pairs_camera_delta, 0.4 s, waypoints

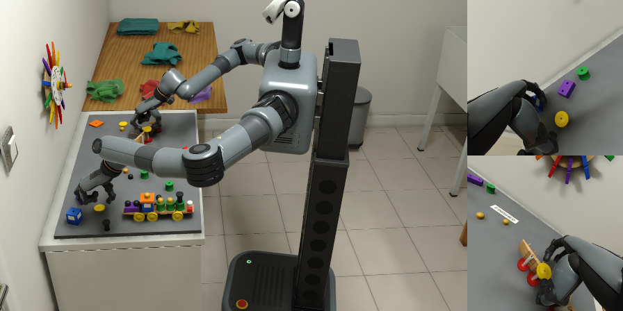R -330 -102 1951, -3 85 52, -100 0 -5, 20, tips 15 21 108, 26 71 110, 6 44 64, -13 42 58. L -428 144 1591, -2 83 56, 99 -7 15, 37, tips 17 -9 118, 27 -81 115, 6 -44 75, -13 -40 67. Base. Camera 1073, 3 -83 -55

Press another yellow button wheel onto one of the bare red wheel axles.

R: position x=-25 y=-28 z=+13 rotation rx=+1.0 ry=-5.4 rz=-3.4 grip=+9 thumb thumb_x=+2 thumb_y=-6 thumb_z=+0 index index_x=+1 index_y=+6 index_z=-1 middle middle_x=+0 middle_y=+0 middle_z=+10 ring ring_x=+0 ring_y=-1 ring_z=+8 | L: position x=+2 y=+11 z=+23 rotation rx=-0.1 ry=-1.8 rz=-1.0 grip=-9 thumb thumb_x=+0 thumb_y=-7 thumb_z=-8 index index_x=+0 index_y=+4 index_z=-5 middle middle_x=+0 middle_y=+0 middle_z=-1 ring ring_x=+0 ring_y=+0 ring_z=-1 | base forward=+0 left=+0 turn_left=+0.0
